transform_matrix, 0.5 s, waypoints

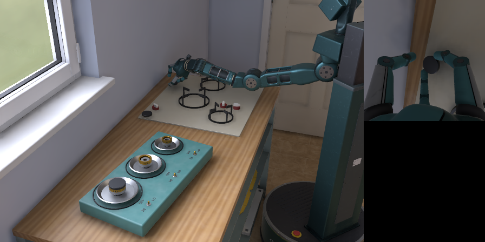R 712 460 56, 62 20 -75, -72 -23 -66, 45, tips 0 -29 152, 28 16 154, -28 16 154. Base. Camera -1201 1387 1004, 77 -40 -49, -46 -89 -1
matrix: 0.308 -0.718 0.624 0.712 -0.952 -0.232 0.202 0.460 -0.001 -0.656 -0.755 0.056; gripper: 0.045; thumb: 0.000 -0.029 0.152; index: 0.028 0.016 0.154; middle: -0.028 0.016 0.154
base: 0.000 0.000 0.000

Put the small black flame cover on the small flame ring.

matrix: 0.250 -0.730 0.636 0.703 -0.968 -0.187 0.166 0.396 -0.002 -0.657 -0.754 0.137; gripper: 0.030; index: 0.020 0.012 0.151; middle: -0.020 0.012 0.151
